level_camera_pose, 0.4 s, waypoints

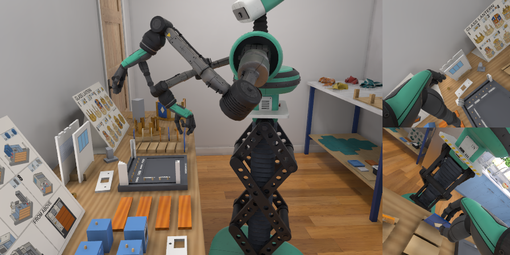R -38 424 1314, 0 100 -1, 100 0 -6, 17, tips 15 30 124, 24 63 125, 6 62 126, -10 40 66, -21 39 60. L -190 176 1016, 1 100 -1, 100 -1 -9, 96, tips 15 12 123, 21 -106 124, 4 -106 125, -13 -107 122, -28 -104 102. Base. Camera 513, -1 30 96, 100 2 0
R491606579500600499600500494017t500500500i500500500m500500500r500500500l500500500 L452544504501600499600499491096t500500500i500500500m500500500r500500500l500500500 B500500500

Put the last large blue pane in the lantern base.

R491606579500600499600500494001t500507500i500490500m500490500l501500499
